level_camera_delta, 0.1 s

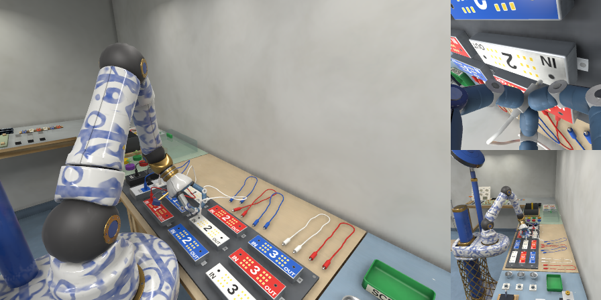R -81 471 608, 64 71 -30, 12 30 95, 8, tips 0 -11 132, 9 6 130, -11 10 132. Base. Camera 538, 1 37 93, 100 -1 0

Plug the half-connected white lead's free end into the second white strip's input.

R500501500500500500492t500503497i502501502m503494496 B500500500
